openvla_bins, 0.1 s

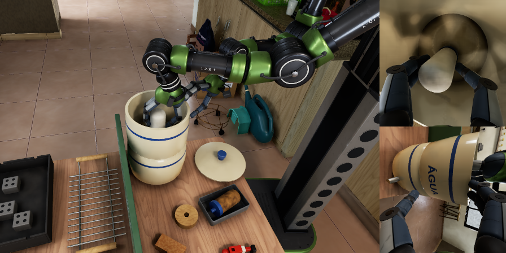R -1 -73 922, -75 65 -15, -27 -50 -83, 96, tips 0 -57 146, 12 57 147, -12 57 147. L -101 -14 865, -37 70 61, 93 23 30, 47, tips 0 32 146, 12 -32 147, -12 -31 146. Base. Camera 806, 10 -74 -67

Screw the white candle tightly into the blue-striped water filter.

128 128 128 128 128 128 164 128 128 128 128 128 128 128 128 128 127 128 128 125 158 157 65 128 128 128 128 128 128 128 128 128 128 128 128
